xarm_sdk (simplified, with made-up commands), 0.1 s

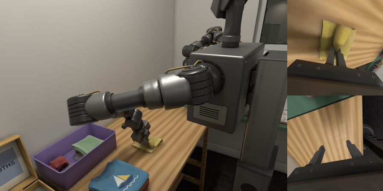R 380 -337 181, 4 0 -100, -100 -7 -4, 70. L 393 116 46, 4 -45 -89, 6 -89 46, 8. Base. Camera -161 784 662, 59 -71 -37, -78 -63 -4
right.set_servo_cartesian([379.7, -337.4, 181.2, -177.9, 0.0, -85.9])
right.set_gripper_position(542)
left.set_servo_cartesian([393.4, 116.0, 46.1, 152.9, -0.5, 4.1])
left.set_gripper_position(62)
base.move(0.0, 0.0, 0.0)

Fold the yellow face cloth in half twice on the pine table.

right.set_servo_cartesian([379.8, -337.8, 181.1, -177.9, 0.1, -85.9])
left.set_servo_cartesian([393.9, 109.2, 58.1, 154.7, -0.4, 4.1])
left.set_gripper_position(56)
